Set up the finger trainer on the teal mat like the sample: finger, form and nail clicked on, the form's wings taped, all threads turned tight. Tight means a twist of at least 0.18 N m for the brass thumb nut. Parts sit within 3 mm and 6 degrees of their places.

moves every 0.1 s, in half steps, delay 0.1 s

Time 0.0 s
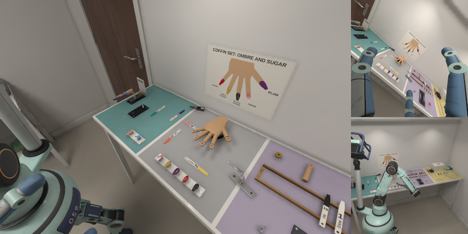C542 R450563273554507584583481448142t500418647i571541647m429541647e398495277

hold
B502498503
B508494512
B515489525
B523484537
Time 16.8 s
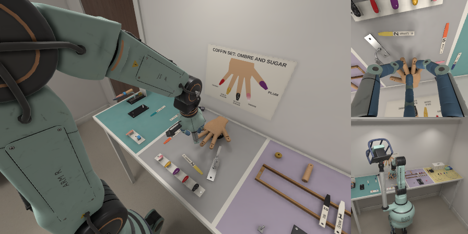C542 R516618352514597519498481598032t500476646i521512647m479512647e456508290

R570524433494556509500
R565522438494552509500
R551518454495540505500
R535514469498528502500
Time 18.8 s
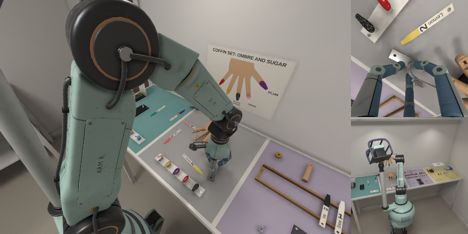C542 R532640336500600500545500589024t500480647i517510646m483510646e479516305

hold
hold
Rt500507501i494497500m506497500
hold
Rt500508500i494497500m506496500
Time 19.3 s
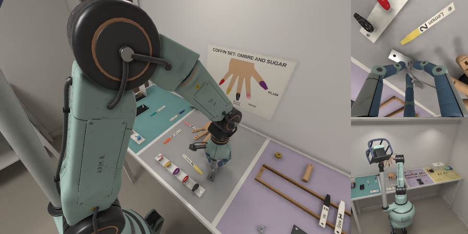C542 R532640336500600500545500589016t500485648i514508647m486508647e479516305

Rt500507499i493496499m507496499
Ri492495498m508495498
Rt500505499i493496498m507496498
Rt500506498i494496497m508495496
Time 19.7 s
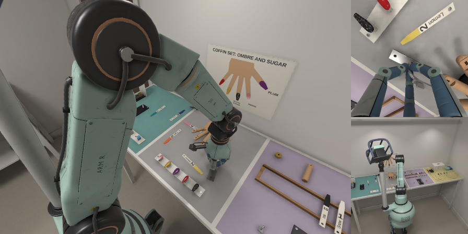C542 R532640336500600500545500589004t500490647i508505646m491505646e479516305

Rt500507498i490495495m510494495
Rt500508496i489494493m511493493
Rt500509496i488494493m511493493
Rt500509494
Rt500510493
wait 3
R500492500
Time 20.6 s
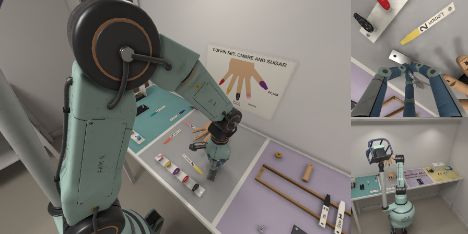C542 R532641336500600500545500589002t500491646i508504646m492504646e479516305

R500484500
R500480500
R500482500
R500488500
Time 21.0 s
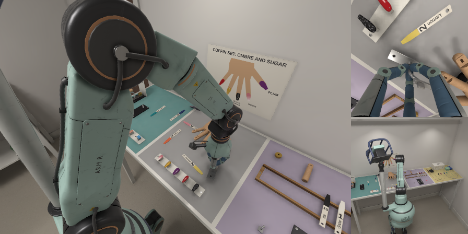C542 R532638336500600500545500589002t500492646i508504646m492505646e477515304

R500496500
hold
hold
R490482490502492498500
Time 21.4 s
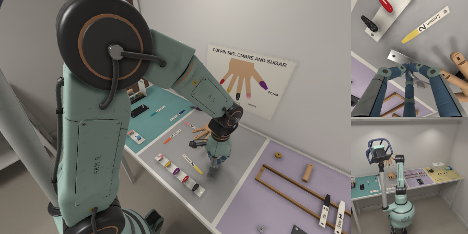C542 R532636336500600500545500589002t500492646i508504646m492505646e477515304

R481466482503482495500
R476466480504470493500
R473474484504460493500
R470480489504452491500
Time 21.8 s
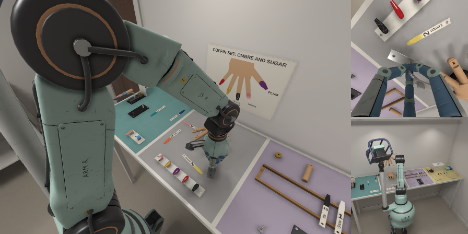C542 R528631333504600503529496596002t500492646i508504646m492505646e467511298

R464484494504446491500
R454486506502442490500
R444490523503438488500
R434492539505436487500
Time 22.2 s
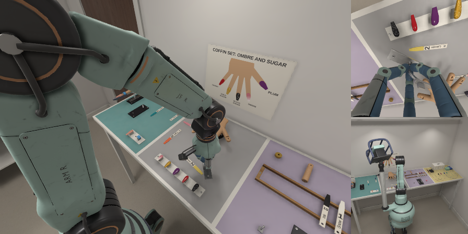C542 R519627333510599508487493599002t500492646i508504646m492505646e456508291

R425492551505436487500
R424494559505438489500
R426496566502440490500
R429498573501446494500
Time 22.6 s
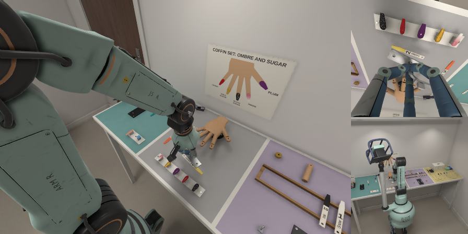C542 R505626343514598516447494584002t500492646i508504646m492505646e452507286

R430498579501450496500
R431498583501452496500
R431498583500452498500
R431498583500452498500
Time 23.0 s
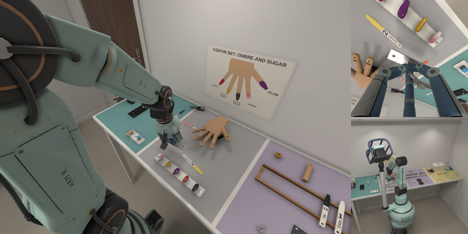C542 R489626360512597521418498557002t500492646i508504646m492505646e456508287

R432498586501452496500
R434500588501452496500
R436500586499452496500
R438498589497450493500
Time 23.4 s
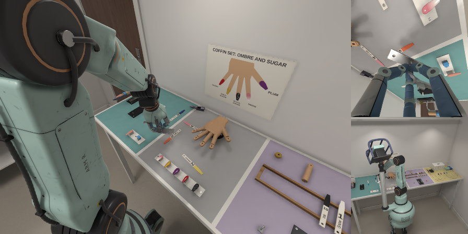C542 R474625379507597524403502523002t500492646i508504646m492505646e460509297

R437498591497450493500
R437500591497450495500
R440500589495450495500
R442500590495450493500
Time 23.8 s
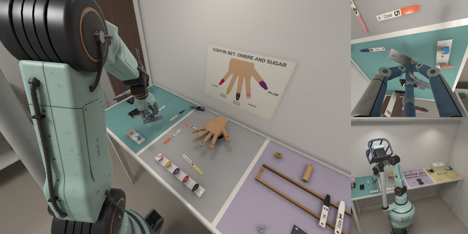C542 R460625398504597523401507485002t500492646i508504646m492505646e459514313

R439500591495452495500
R440506587492454498500
R441510585486456499500
R444516580477462501500
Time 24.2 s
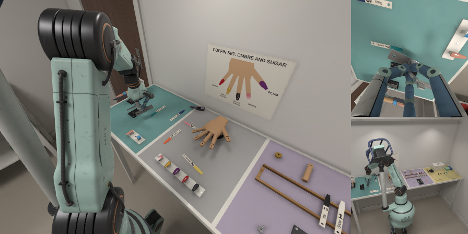C542 R447625418500598518414509450002t500492646i508504646m492505646e455522331

R447522576472468504500
R459520559478478506500
R471512539485486505500
R488504518493492503500
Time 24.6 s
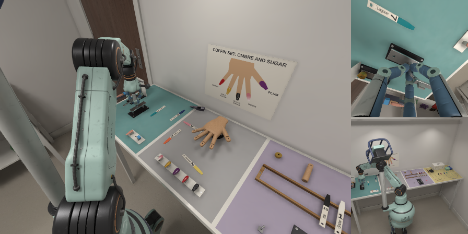C542 R435630433495600499429496430002t500492646i508504646m492505646e449539352

R497500505
hold
R500498500
R500500500500500500500
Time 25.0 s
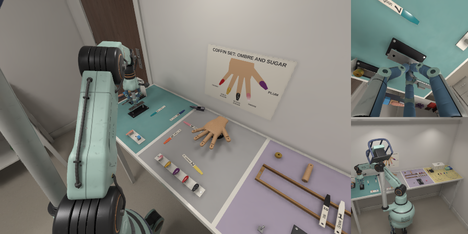C542 R433630435494600496432493427002t500492646i508504646m492505646e448544355

R502504500498498500500
R502510502496496499500
R502512502496496501500
R502512500
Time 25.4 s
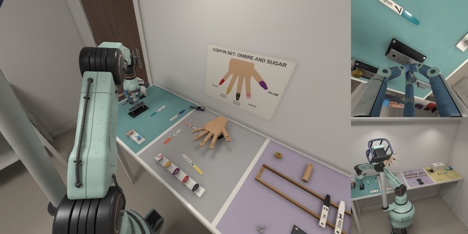C542 R434632435495600494433492426002t500492646i508504646m492505646e448546357

R502508500498498500500
R500506500
R500508500500500500500
R500510500
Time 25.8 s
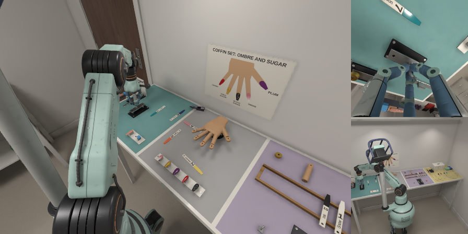C542 R434634435495600492434491425002t500492646i508504646m492505646e448547357

R500506500
R500502500
hold
hold
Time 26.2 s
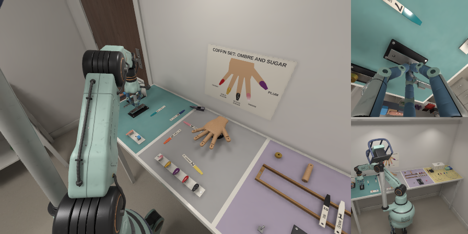C542 R434635435494600492434491425002t500492646i508504646m492505646e448547358

R500504500502502500500
R500510500502504502500
R500510500
R500508500502502500500
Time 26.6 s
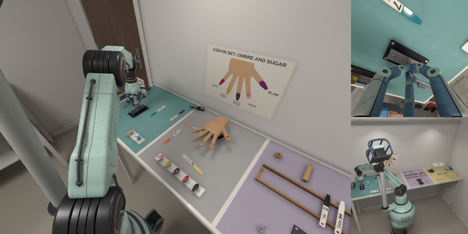C542 R434637435493600493433490427002t500492646i508504646m492505646e448547358

R500508500
R500506500
R500504500
hold
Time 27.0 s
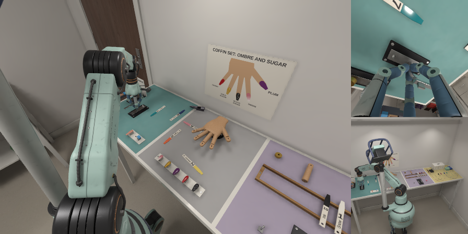C542 R434638436493600494432491427002t500492646i508504646m492505646e448547358

hold
R500502500t500500501i498499499m502499499
Rt500501500i499500500m501500500
Rt500498500i502501500m498501500
Rt500497499i503502500m497502500
Rt500489499i509505499m491505499
Rt500489500i510505500m491505500
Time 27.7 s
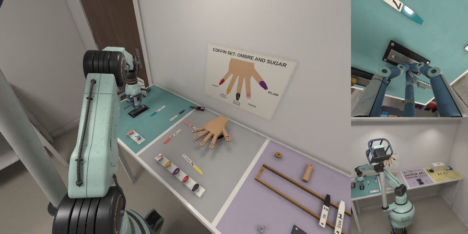C542 R434639436493600494432491427008t500489646i510506646m490506646e448547358

Rt500492500i507504500m493504500
hold
hold
hold
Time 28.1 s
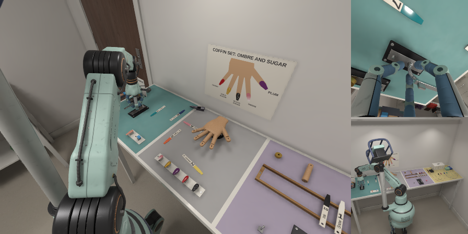C542 R434639436493600494432491427026t500479646i518510646m482511646e448547358

R500480500t500493500i506504500m494503500
R500460500i507504500
R498448500502500500500
R500446500504500499500m497502500
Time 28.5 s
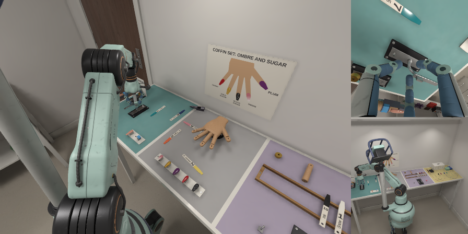C542 R434631436493600495432492427039t500472646i524514646m477513646e448545356

R500442500509500498500
R500432498515502499500
R508426493521504498500
R519424488525508497500
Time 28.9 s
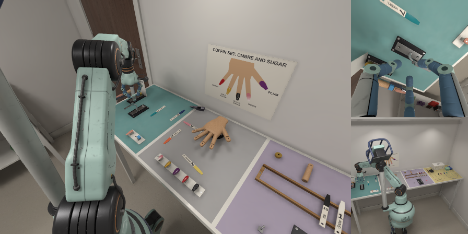C542 R434619435494600503432498427041t500472646i525514646m475514646e449539351

R542446474521520498500
R567474463513532499500
R585494455506538499500
R592502452502540498500
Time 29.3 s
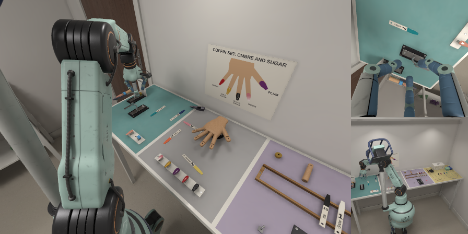C542 R448610428499598518417509444041t500472646i525514646m475514646e455524334

R595504451500542498500
R593506451502542500500
R592506452502542500500
R595506451502544498500
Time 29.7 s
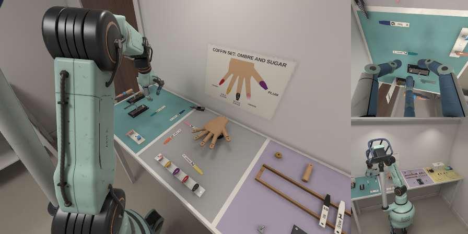C542 R466611419503598519405509470041t500472646i525514646m475514646e460520326

R592506452504542499500
R593506451504542499500
R593504451506542499500
R593504451506542499500
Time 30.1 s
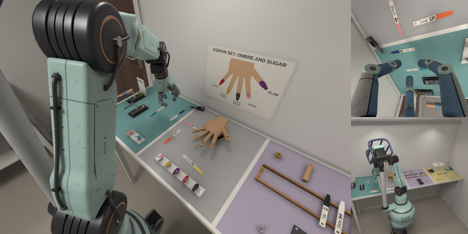C542 R487612408510597520400509502041t500472646i525514646m475514646e464517318

R593506451506542501500
R592506452506542501500
R594506453508542500500
R592506452508542500500
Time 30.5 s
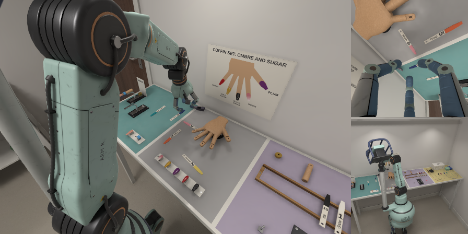C542 R511613396516596522408506538041t500472646i525514646m475514646e468515311

R593504451508542500500
R593504451510540500500
R595506451510540502500
R595508451510542502500
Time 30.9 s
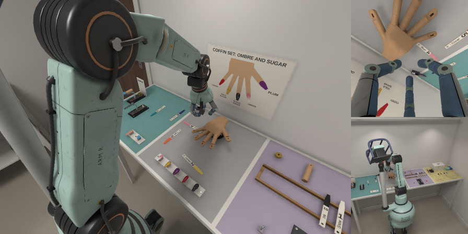C542 R532614385521595523424501565041t500472646i525514646m475514646e471515309

R594512453510542502500
R590516452507540504500
R592520452507540506500
R592522454507540508500
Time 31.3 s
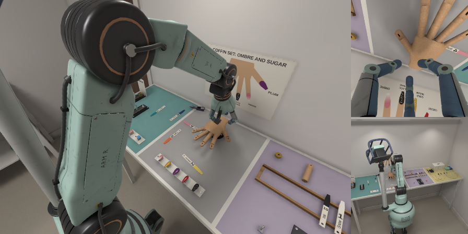C542 R550617376524594523444495583041t500472646i525514646m475514646e476517310

R592526454504540509500
R590530454502540509500
R590534454502540511500
R590534454500538510500
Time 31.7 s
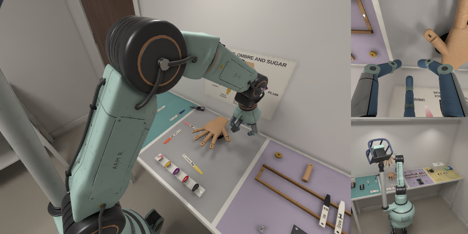C542 R572624364523596518477488596041t500472646i525514646m475514646e492525313

R589534456500538508500
R589536456500540508500
R585534457498538508500
R578532460499534506500
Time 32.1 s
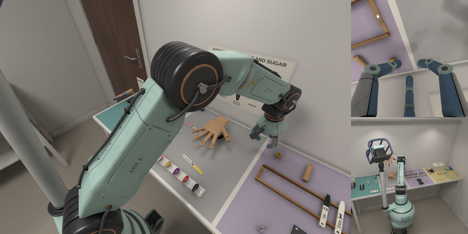C542 R592632354519597511506487599041t500472646i525514646m475514646e507537314

R560524470499528504500
R541516480500518502500
R521508490500510500500
hold
